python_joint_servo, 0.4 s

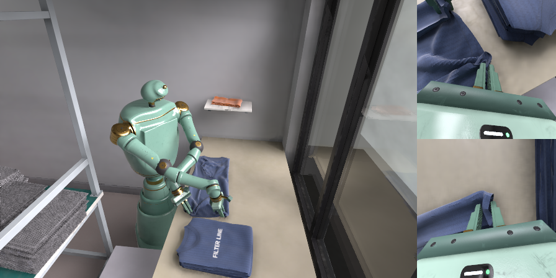R joints 66 -7 -60 25 73 -70 -159, 624 -18 817, 21 22 -95, 44 -89 -11, 21. L joints 63 -15 -101 64 52 -94 -68, 467 -132 825, 60 4 -80, -14 -98 -16, 6. Torso joints 361. Base. Camera 1222 -916 1877, -55 69 -47, 78 62 1
right.servo_j([1.154, -0.121, -1.041, 0.444, 1.274, -1.229, -2.775])
right.gripper.move(0.021)
left.servo_j([1.096, -0.264, -1.765, 1.123, 0.908, -1.646, -1.183])
left.gripper.move(0.006)
torso.move(0.361)
base.move(0.000, 0.000, 0.000)

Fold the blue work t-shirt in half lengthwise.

right.servo_j([1.157, -0.138, -1.007, 0.386, 1.311, -1.209, -2.840])
right.gripper.move(0.007)
left.servo_j([1.097, -0.264, -1.764, 1.123, 0.908, -1.645, -1.184])
left.gripper.move(0.007)
